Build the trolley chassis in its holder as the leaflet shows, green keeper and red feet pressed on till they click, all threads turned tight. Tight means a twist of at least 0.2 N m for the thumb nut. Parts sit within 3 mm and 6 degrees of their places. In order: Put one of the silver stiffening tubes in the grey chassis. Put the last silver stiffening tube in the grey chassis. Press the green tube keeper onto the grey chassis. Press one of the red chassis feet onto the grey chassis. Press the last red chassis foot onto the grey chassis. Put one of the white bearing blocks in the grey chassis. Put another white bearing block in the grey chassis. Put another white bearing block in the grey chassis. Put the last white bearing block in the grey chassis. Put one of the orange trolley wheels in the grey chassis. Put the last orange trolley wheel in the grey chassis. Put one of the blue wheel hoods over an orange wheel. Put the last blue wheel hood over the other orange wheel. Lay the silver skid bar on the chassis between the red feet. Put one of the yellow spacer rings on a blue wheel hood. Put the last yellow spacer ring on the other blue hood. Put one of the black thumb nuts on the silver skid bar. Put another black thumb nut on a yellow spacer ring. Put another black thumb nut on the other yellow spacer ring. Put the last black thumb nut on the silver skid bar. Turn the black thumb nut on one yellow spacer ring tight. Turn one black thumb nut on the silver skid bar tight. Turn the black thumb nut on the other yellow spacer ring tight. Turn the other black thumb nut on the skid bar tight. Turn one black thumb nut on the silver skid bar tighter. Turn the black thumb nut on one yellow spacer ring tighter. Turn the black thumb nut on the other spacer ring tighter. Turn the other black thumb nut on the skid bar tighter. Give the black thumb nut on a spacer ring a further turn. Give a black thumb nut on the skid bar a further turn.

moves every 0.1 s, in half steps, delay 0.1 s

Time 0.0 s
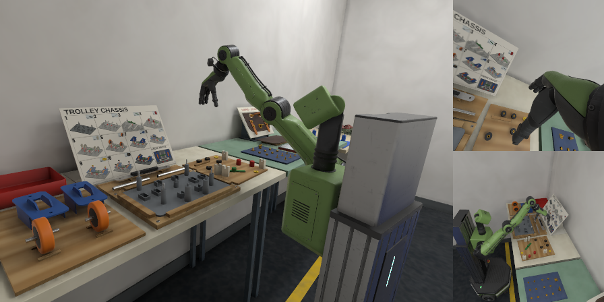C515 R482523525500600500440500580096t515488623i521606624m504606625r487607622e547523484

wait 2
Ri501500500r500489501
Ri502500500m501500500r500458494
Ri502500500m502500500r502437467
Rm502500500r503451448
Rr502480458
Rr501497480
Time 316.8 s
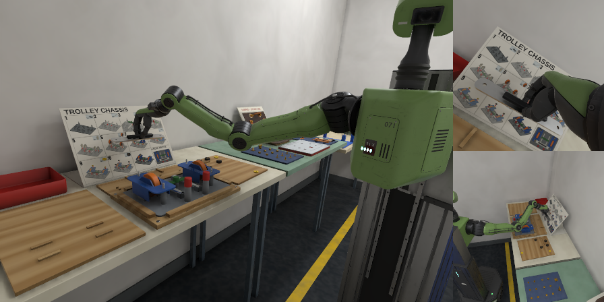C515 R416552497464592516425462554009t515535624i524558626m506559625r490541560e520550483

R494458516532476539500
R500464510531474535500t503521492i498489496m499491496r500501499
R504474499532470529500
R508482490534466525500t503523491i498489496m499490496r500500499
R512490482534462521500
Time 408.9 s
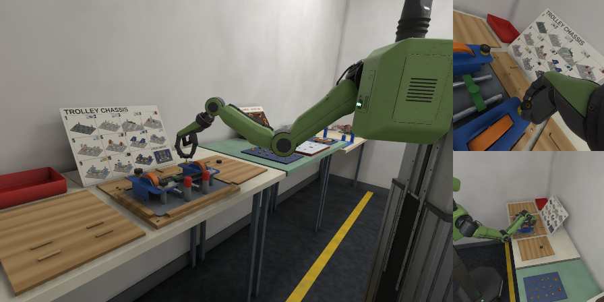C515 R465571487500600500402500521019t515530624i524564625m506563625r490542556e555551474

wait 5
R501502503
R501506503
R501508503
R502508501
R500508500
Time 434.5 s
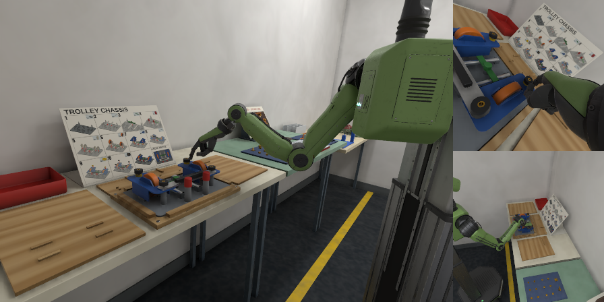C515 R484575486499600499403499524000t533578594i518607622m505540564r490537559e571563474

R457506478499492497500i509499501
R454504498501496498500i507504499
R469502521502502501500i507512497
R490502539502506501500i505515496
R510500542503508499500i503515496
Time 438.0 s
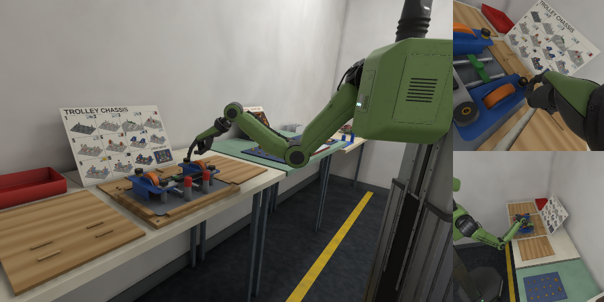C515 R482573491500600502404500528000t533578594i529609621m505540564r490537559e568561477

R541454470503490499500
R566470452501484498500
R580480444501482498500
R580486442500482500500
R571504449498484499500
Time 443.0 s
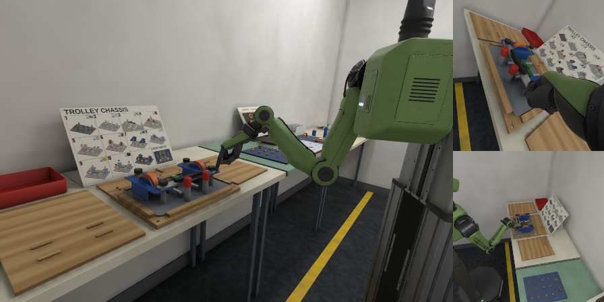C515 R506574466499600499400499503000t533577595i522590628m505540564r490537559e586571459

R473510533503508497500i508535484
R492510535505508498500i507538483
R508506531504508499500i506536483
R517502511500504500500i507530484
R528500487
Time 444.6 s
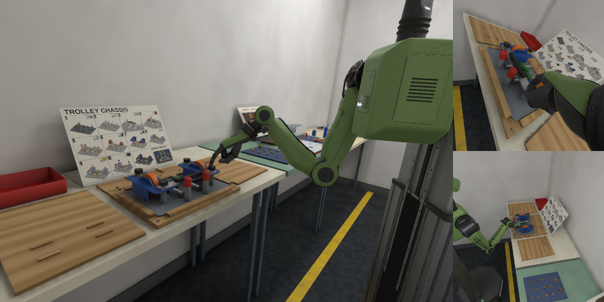C515 R506574465496600498400496502000t533578594i527612620m505540564r490537559e587571457

R478514526503504491500i506495502
R492518533503506491500i504498501
R512520532503506491500
R530518528503506491500i497501501
R539516516i494499502
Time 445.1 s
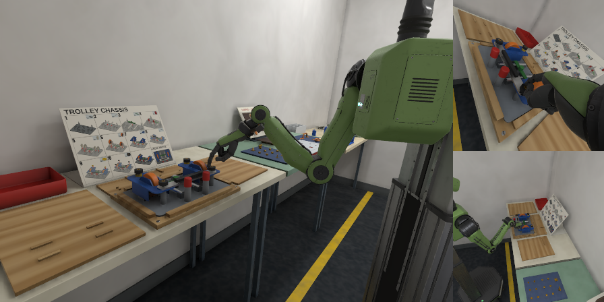C515 R505574470497600501400497506000t533578594i539610620m505540564r490537559e587571462

R538514501501498492500i492495503
R525512484498494493500i492489505
R509512476498492495500i495486506
R488512474498492493500i497486506
R471512481498492493500i500486505
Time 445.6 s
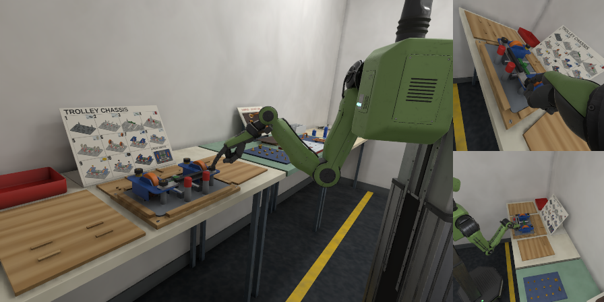C515 R509574466497600499400497503000t533578594i525616619m505540564r490537559e590572458

R462514493i501486505
R463518508501500490500i503490503
R477520524504504489500
R492524535504506489500i504496501
R511524536504508489500i503500500
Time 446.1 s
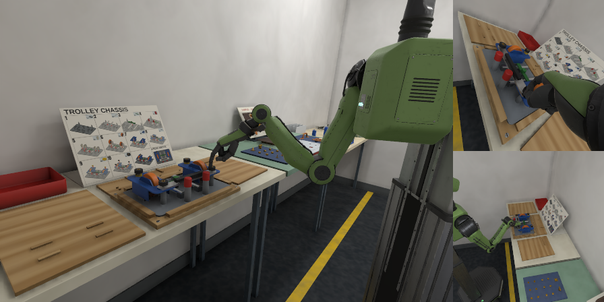C515 R503573467496600500400496504000t533578594i528601624m505540564r490537559e585570460

R530524530504506489500i500499501
R539522516i499499500
R538518501502498490500i497496502
R524514485499494491500i496492503
R509512476496492492500i496491504
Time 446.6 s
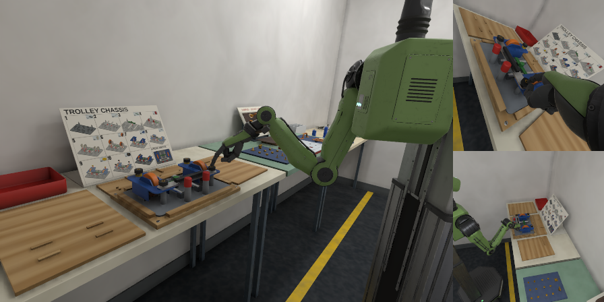C515 R510574469497600501400497506000t533578594i532617618m505540564r490537559e591572460

R488512474496492492500i497490505
R471512479498492493500i500488505
R464514494i501487505
R462516510501500492500i503490503
R474520525503504491500i503493502
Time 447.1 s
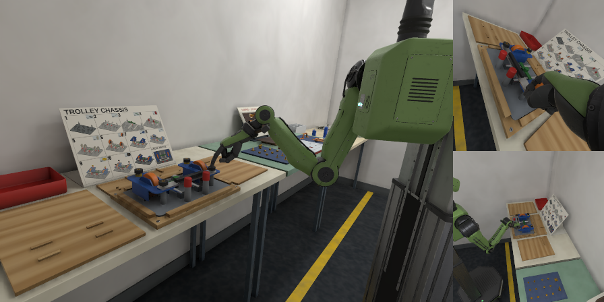C515 R505573466496600499400496502000t533578594i524605623m505540564r490537559e586571458

R492522535504506489500i503495501
R513524534504508489500i502497501
R530524530504506489500i500498500
R539520516i499499500
R538516501500498489500i498495502
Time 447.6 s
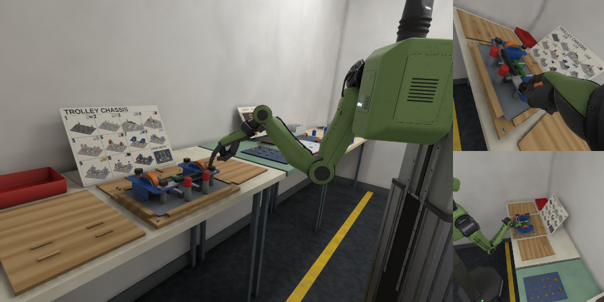C515 R506574470496600501400496507000t533578594i533611620m505540564r490537559e589572462

R525514484499494491500i497493503
R509512474496492492500i496491504
R488512474496492492500
R469512478498492493500i501488504
R462514493i501488504
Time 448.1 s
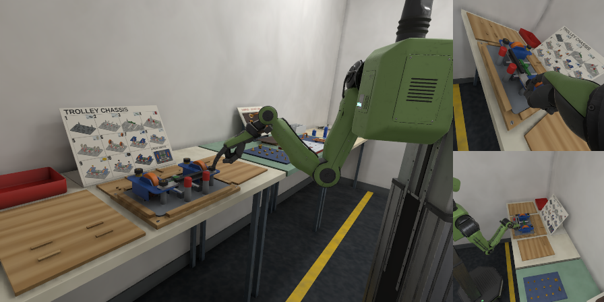C515 R508574466497600499400497503000t533578594i524611621m505540564r490537559e588571457

R462518510503500492500i506492503
R475522523503504491500i507498501
R492524533504506489500i504500501
R512526538504508489500i502502500
R524524539504508489500i500502500
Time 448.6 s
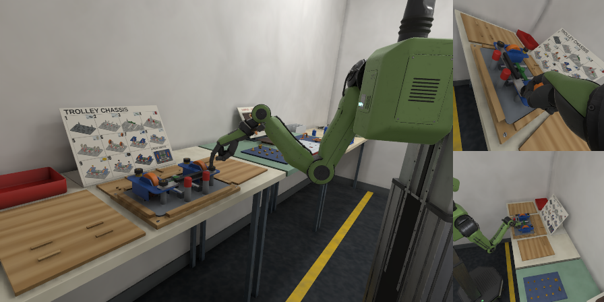C515 R504573469496600501400496506000t533578594i533602624m505540564r490537559e586571462

R521520529i496501500
Ri494500500
Ri492498501
R501514515501502492500i491496502
hold
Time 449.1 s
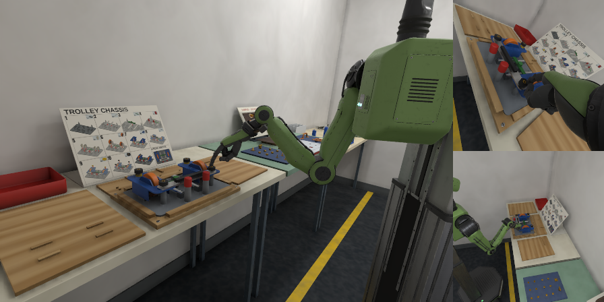C515 R507574471497600502400497508000t533578594i535613620m505540564r490537559e588572463

Ri492494503
R504514512i491493503
R516514504500500494500i492492503
R527514490498496493500i492491504
R522512480496494492500i493490504
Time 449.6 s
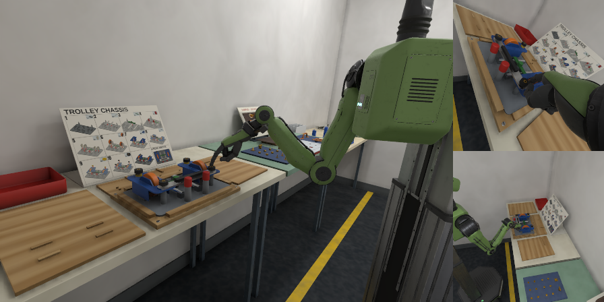C515 R509574470497600502400497507000t533578594i529616619m505540564r490537559e590572461

R508512473496492494500
R488512474496492494500i498488505
R471512481498492493500i502487505
R463514495500496494500i505487504
R462518510501502492500i507491503
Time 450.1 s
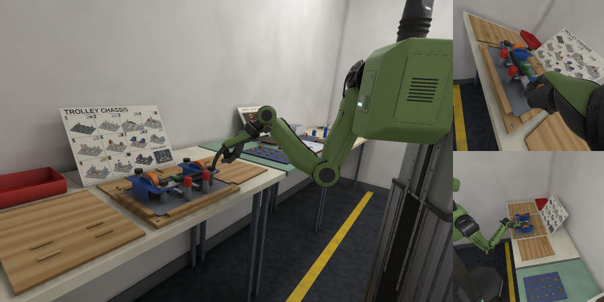C515 R507573465496600499400496502000t533578594i518606622m505540564r490537559e587571458

R475522523501506490500i507495502
R490524533504506489500i505501501
R511526536504506489500i504504499
R527528531502506488500i502508499
R536526519i499507499
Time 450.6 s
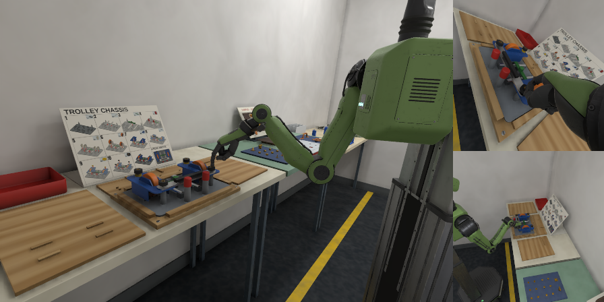C515 R505573469496600501400495506000t533578594i533601624m505540564r490537559e588571462

R535520504500500489500i496504499
R523516489499496491500i495500500
R506512477496492492500
R487510476496492492500i497491504
R471510481498492493500i500489505
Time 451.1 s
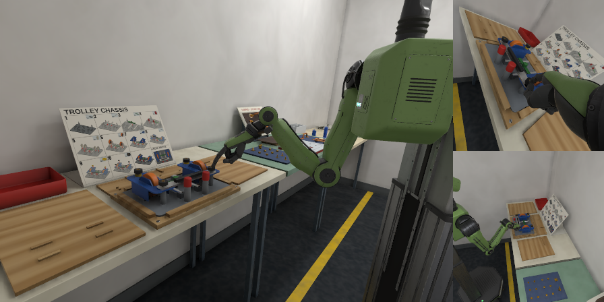C515 R510574466497600499400497503000t533578594i527617618m505540564r490537559e590572458

R463512495500496494500i501492504
R462516510502502494500i502492503
R476518525503506492500i503495502
R492518535503508491500i503497501
R512516536503506491500i502499500
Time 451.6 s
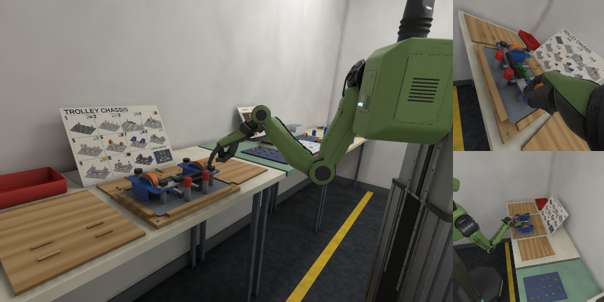C515 R503574468496600500400496505000t533578594i529606623m505540564r490537559e585571461

R530518530503506491500i499499500
R540516514i498498501
R539512499501498492500
R525512484498494493500i496492503
R508510473498492495500i495489504
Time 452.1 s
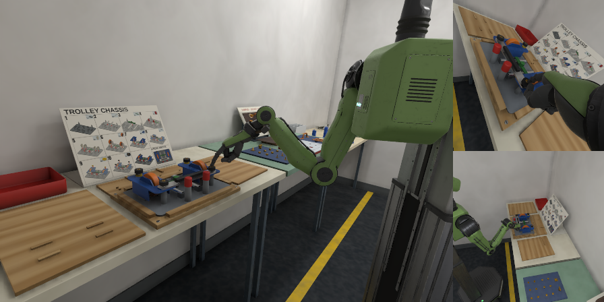C515 R510574469498600501400498506000t533578594i531617618m505540564r490537559e591572460

R489510473498490495500
R471512479498492493500i500490504
R462512495i501490504
R462516512501502492500i502490504
R475518527503506492500i503492503
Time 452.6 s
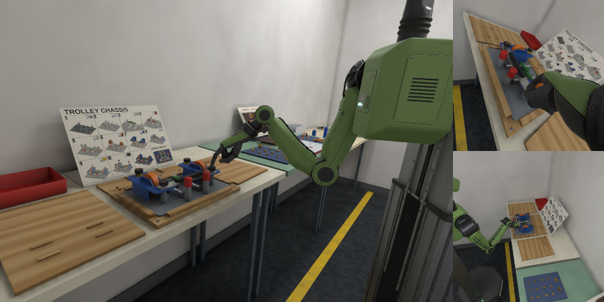C515 R504573466496600499400496503000t533578594i525605623m505540564r490537559e585570458

R494520536505506491500i503496501
R515518535505506491500i502498501
R532518529503506491500i499500501
R540516514i499498501
R539514499499500491500i497494502
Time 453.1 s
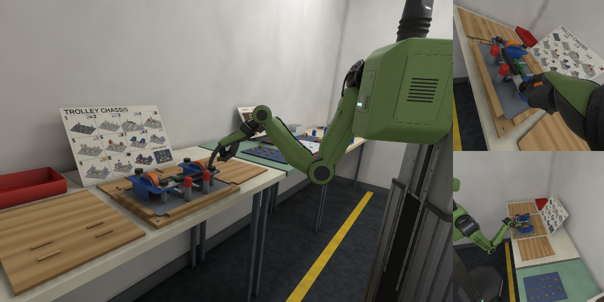C515 R507574470497600501400497507000t533578594i534614620m505540564r490537559e589572462

R527512484498496493500i496491504
R509512474498492495500i495488505
R486512474498490495500i497487505
R469512478498492493500i500486505
R464514494i501489504
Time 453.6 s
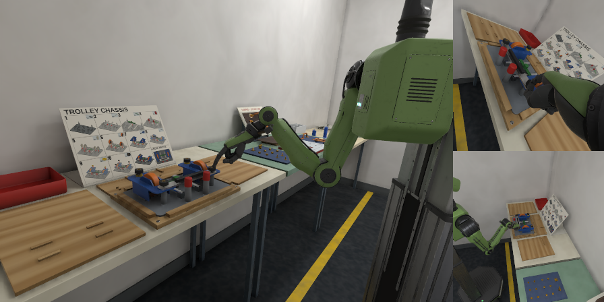C515 R508574466496600499400496502000t533578594i524611621m505540564r490537559e589571457

R463516508501500492500i503492502
R475520510i503494501
R487522506i503496501
Ri504499500
Ri505503500
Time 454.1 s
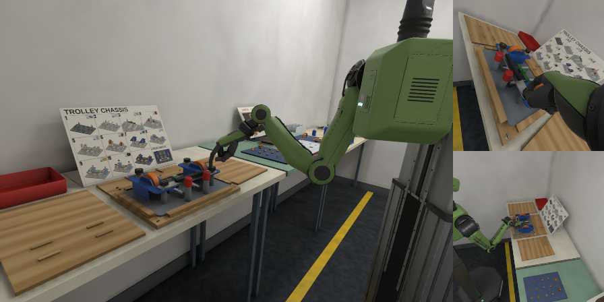C515 R503573466495600499400495503000t533578594i525598624m505540564r490537559e585570458

R498524506i506504499
R498522518502502488500i506506499
R500522530504506489500i506507498
R514522533504506489500i503508498
R528520529504506489500i501508498
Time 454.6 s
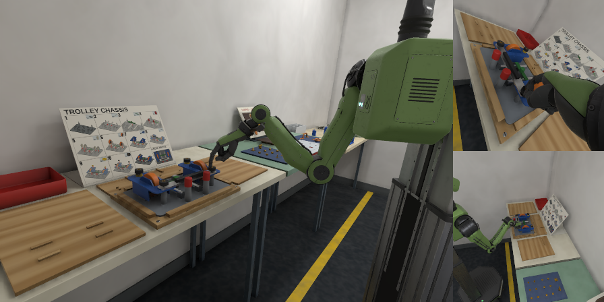C515 R504573469496600501400496506000t533578594i534603623m505540564r490537559e586571461

R534518517i498506499
R536514500500500494500i495501500
R524510485498494495500i493498502
R507508475498492495500i495495503
R485508476498492495500i495492504
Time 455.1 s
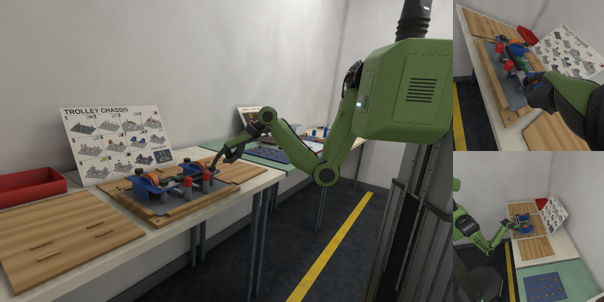C515 R510575467498600500400498504000t533578594i530620617m505540564r490537559e591572459

R469508480498492495500i498491504
R462510495500496494500
R462512510502500494500i501492503
R476514525503506492500i501493503
R494514536503508492500i502496502
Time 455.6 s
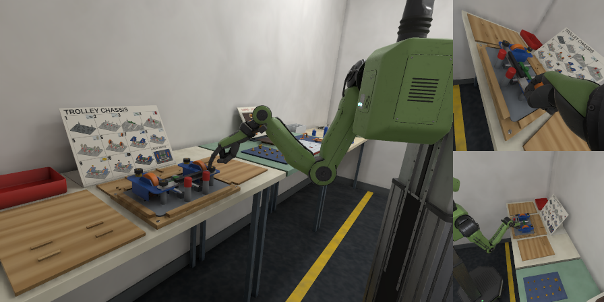C515 R503574466497600499400497503000t533578594i527607622m505540564r490537559e585570459

R512516536505508493500
R530516530503506492500i499500500
R538514514
R537512498500498494500i496495502
R525512484498494493500i496492503
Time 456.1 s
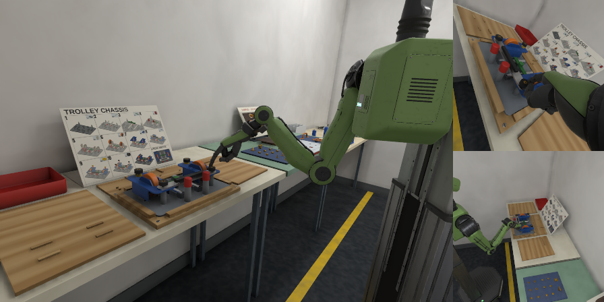C515 R509574470498600501400498507000t533578594i531616619m505540564r490537559e590572461

R509510474496492494500i497491504
R486510474498492495500
R469510480498492495500i500489504
R462512495500496494500i503489504
R462516510501500492500
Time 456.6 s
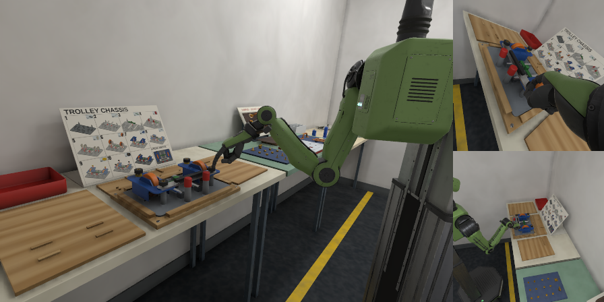C515 R507574465497600499400497502000t533578594i524608622m505540564r490537559e587571458

R476518525503506491500i504496501
R494520536503508491500i503497501
R513520534505508491500i501499500
R530520530503506491500i499500500
R538516514i499500500
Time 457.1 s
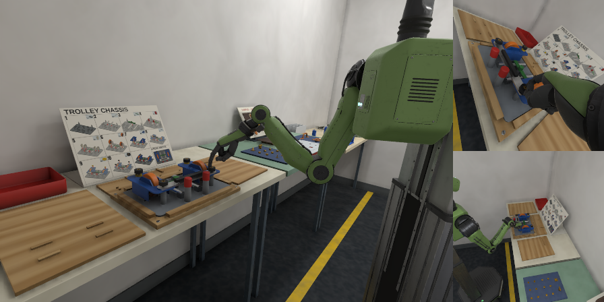C515 R505574470497600501400497507000t533578594i533608622m505540564r490537559e588571462

R539514499501498492500
R525512484498494493500i497494503
R508510473498490495500i496492503
R486510474498490495500i497491504
R471510481498492493500i500490504
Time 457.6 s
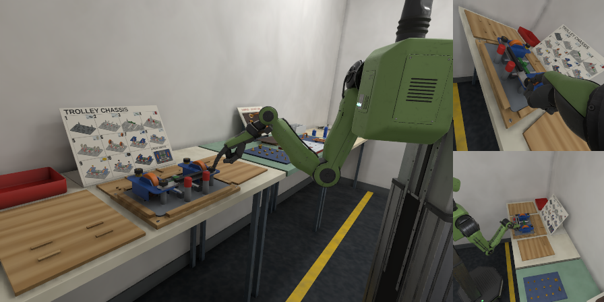C515 R510575467497600500400497503000t533578594i526614619m505540564r490537559e590572458

R463512495498496493500i501491504
R462516510501502492500
R474520525503504491500i503501500
R487524536505508491500i505507498
R509522539505508491500i503506498
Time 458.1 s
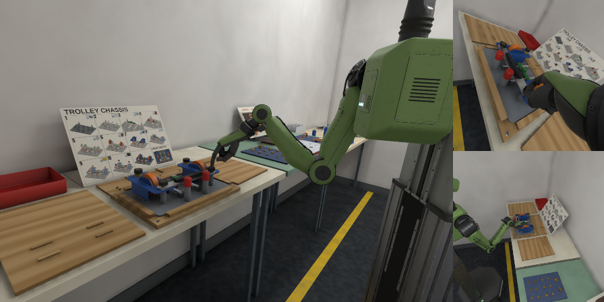C515 R503573468496600500400496504000t533578594i528601625m505540564r490537559e585571461

R527520537504508489500i500506498
R522514527503506491500i498502499
R510512519
Ri496495502
Ri496495502
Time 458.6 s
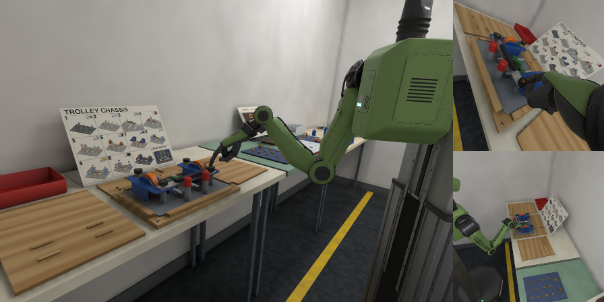C515 R507576473500600502400499509000t533578594i531610621m505540564r490537559e588572464

R501500504i497498501
Ri498500500
R500500500i499501500
Ri500501500
hold
R500502500
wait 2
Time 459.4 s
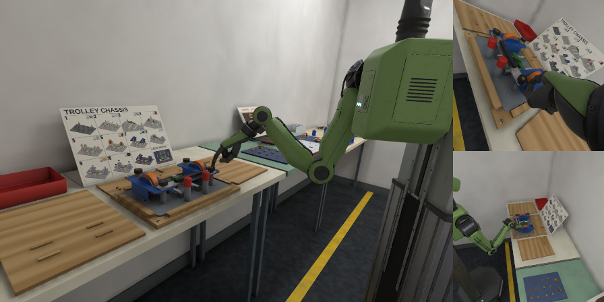C515 R507576473501600502400500509000t533578594i529610621m505540564r490537559e588572465

hold
R515500488498498499500
R528500476497494501500
R520500467497492501500
R504500465496490501500
R483502471496492499500
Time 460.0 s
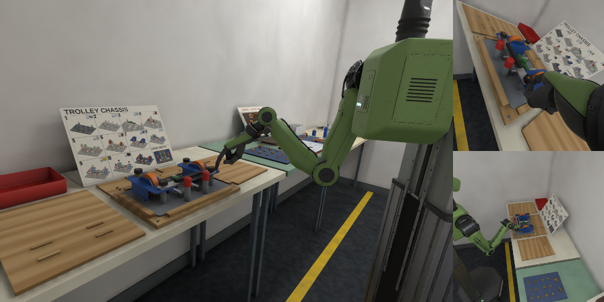C515 R511576468500600500400500504000t533578594i528609622m505540564r490537559e591572459

R466502482496494499500
R458500498500498500500i501504498
R459500515502504501500i501509497
R472500530502508501500i499512496
R487502542504512501500i498514496
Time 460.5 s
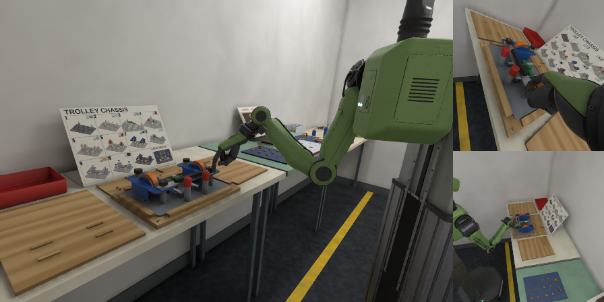C515 R505576465501600499400501501000t533578594i533595625m505540564r490537559e585570459

R505502546504512501500i495518495
R520502544504512501500i490518496
R527502531500510500500i486518496
R528500517498508499500i482516496
R518498502497504501500i479511497
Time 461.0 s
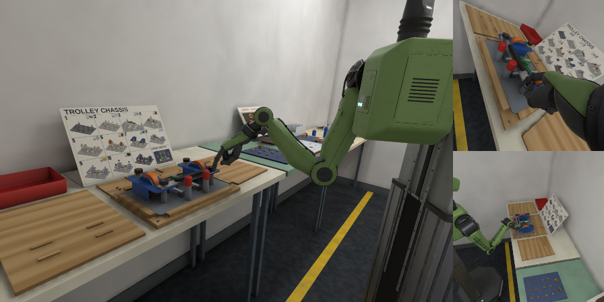C515 R509576468501600502400501503000t533578594i544611619m505540564r490537559e590572460

R503496491495500502500i480508498
R483496489495500502500i483504499
R466498494497500503500i485504498
R457500508i488503498
R458500523501508503500
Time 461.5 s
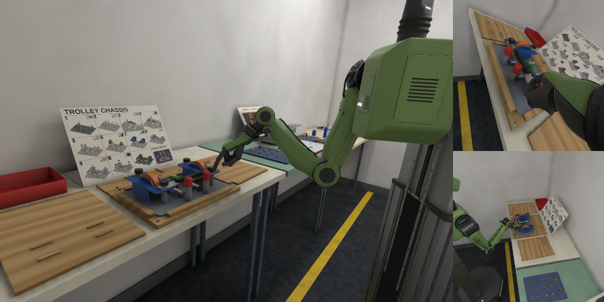C515 R508576464501600499400501499000t533578594i525610622m505540564r490537559e587571457

R471500540502512501500
R487500553504514499500i492509496
R509502557504516499500i489510495
R529502551503516499500i491503498
R525498526502510501500i502498501
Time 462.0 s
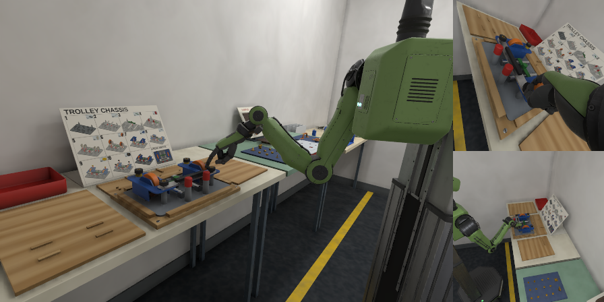C515 R505576472501600502400501506000t533578594i519616618m505540564r490537559e587571464

Ri507495503
Ri508493503
Ri506496502
Ri504498501
hold
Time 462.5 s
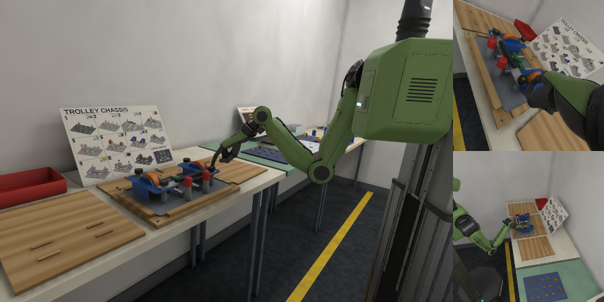C515 R507576474501600502400501509000t533578594i527611621m505540564r490537559e588571465

hold
hold
R500496500
R499486502
R498462506501502503500
